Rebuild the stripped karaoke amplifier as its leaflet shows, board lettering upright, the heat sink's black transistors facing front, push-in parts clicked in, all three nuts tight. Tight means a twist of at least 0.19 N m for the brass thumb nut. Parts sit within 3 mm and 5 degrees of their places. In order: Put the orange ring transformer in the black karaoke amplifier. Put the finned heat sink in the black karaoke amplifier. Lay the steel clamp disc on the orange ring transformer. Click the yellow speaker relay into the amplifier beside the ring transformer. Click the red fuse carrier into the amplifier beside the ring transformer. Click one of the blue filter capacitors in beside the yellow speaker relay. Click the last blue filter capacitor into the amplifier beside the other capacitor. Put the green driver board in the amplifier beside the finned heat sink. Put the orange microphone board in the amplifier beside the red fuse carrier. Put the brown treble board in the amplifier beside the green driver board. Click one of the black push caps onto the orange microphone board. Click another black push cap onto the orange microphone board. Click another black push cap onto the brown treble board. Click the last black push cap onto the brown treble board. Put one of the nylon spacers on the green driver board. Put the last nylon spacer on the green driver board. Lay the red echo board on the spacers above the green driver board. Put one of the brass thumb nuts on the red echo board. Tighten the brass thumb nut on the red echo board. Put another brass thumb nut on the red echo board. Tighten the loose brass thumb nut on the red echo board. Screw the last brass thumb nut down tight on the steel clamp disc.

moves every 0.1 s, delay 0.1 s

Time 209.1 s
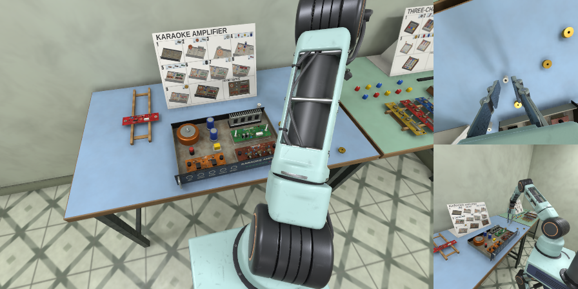C554 R588645400500600500518500402032e541536337

R500508500
R500516500500501500500
R500517500
R500511500
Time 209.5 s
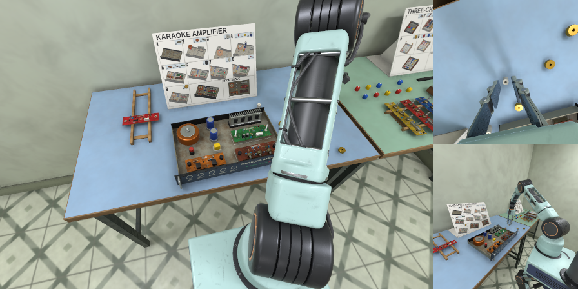C554 R588649400500600500517500401032e541537338

R500507499
R500504500
R500502500
hold
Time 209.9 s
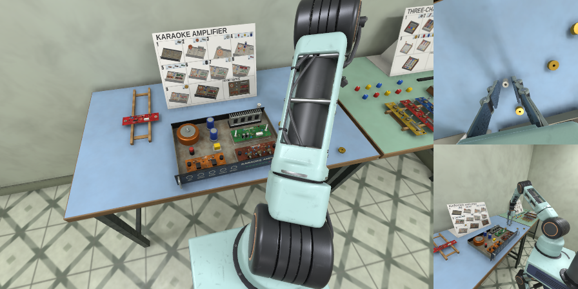C554 R588652400500600500517500401032e542539339

R500500500500500500468
hold
hold
R500501500
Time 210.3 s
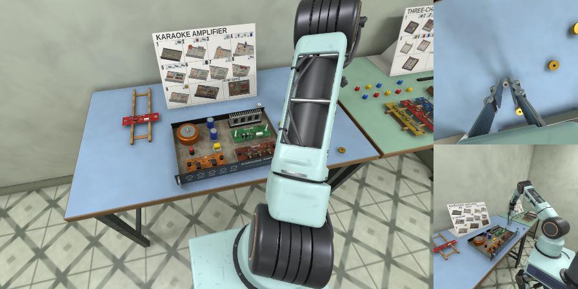C554 R588652400500600500517500401015e542539339

hold
hold
R499499499
R492492496
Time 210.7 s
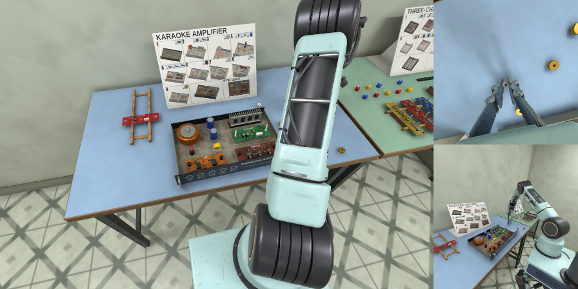C554 R588652400500600500517500401014e542539339

R483483492
R471478486
R461479481
R457481479
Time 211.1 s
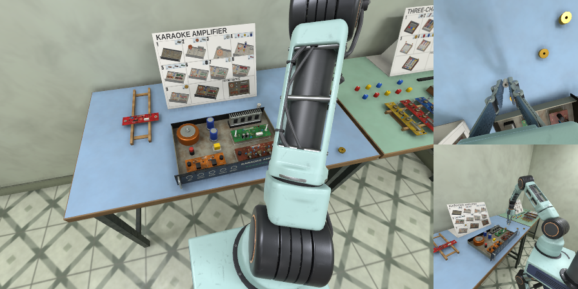C554 R579645395500600501517501401014e536531335

R456482478
R456483478
R456483479
R460486481
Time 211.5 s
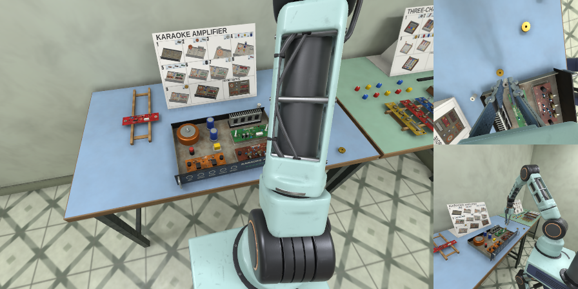C554 R559637386500600501517501401014e525518324

R466490483
R477497488
R487502494
R495503498
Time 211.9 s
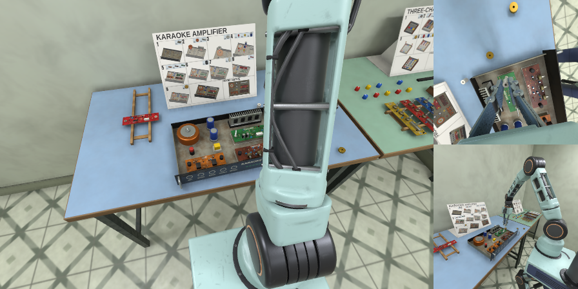C554 R547634380500600501517500401014e518512315

hold
R500501500
R500501500500499500500
R500500500
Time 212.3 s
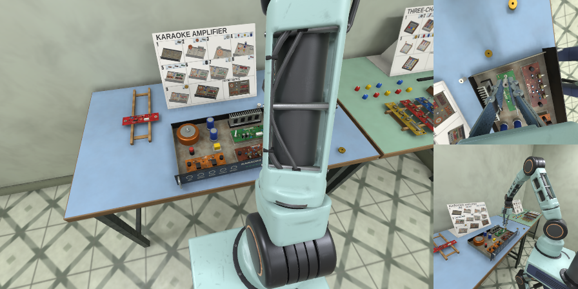C554 R546635379500600500517500401014e518512315

hold
hold
R500502500
R501503501
R501503501
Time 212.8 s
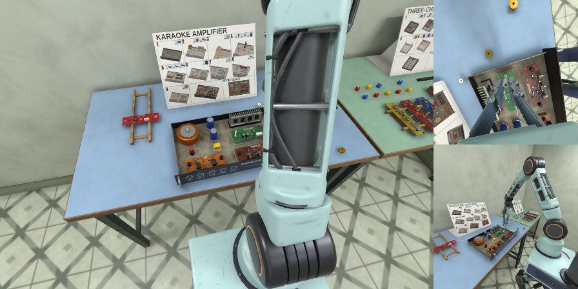C554 R546635379500600500517500402014e518512315

R500503500
R500503500
R500504500
R500505500
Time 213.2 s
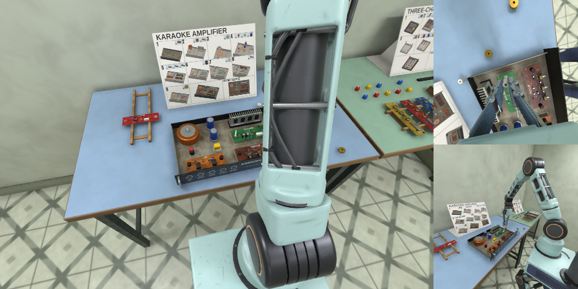C554 R546636380500600500517500402014e518512316

R501507500
R501506500
R501506500
R500506500
